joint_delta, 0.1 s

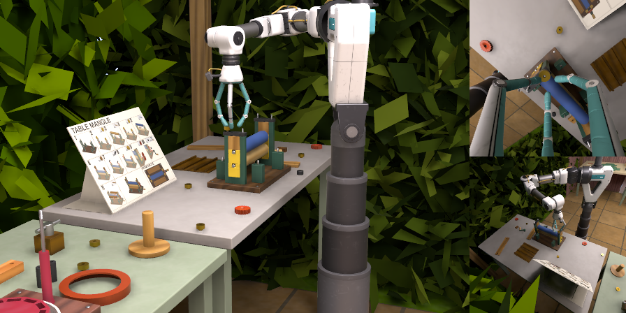R joints 87 77 -95 124 -95 84 -38, 350 -296 220, -1 0 -100, -8 -100 0, 34, tips 0 -22 198, 21 12 200, -21 12 199. Torso joints 475. Base. Camera 300 1874 634, 2 -97 -24, -100 -2 -1

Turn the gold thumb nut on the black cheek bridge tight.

R498482506450505497471502t500498501i500500500m500500500 B500500500
